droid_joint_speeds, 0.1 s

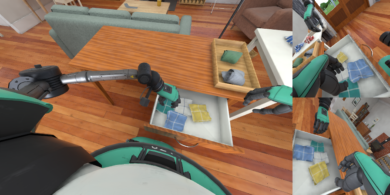R joints 103 107 -108 124 115 -46 -51, 376 -331 911, 10 10 -99, 61 78 14, 24, tips 15 27 124, 21 66 125, 4 66 125, -13 67 122, -28 68 109. L joints 60 44 -78 120 -108 52 162, 347 -18 824, 0 -5 -100, -6 100 -5, 32, tips 15 -23 124, 21 -70 126, 4 -70 125, -12 -71 122, -28 -73 109. Torso joints 243. Base. Head 15 54. Camera 123 19 1276, 46 15 -87, 26 -97 -3

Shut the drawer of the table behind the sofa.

[-0.13, 0.00, -0.31, 0.20, -0.05, 0.87, 0.17, 0.75, 0.000, 0.000, 0.000, 0.000, 0.000, 0.000, 0.000, 0.000, 0.000, 0.000, 0.000, 0.000, 0.000, 0.000, 0.000, 0.02, 0.18, 0.17, 0.05, 0.28, -0.03, -0.15, 0.67, 0.000, 0.000, 0.000, 0.000, 0.000, 0.000, 0.000, 0.000, 0.000, 0.000, 0.000, 0.000, 0.000, 0.000, 0.000, 0.000, 0.000, 0.000, 0.00, 0.00, 0.00]
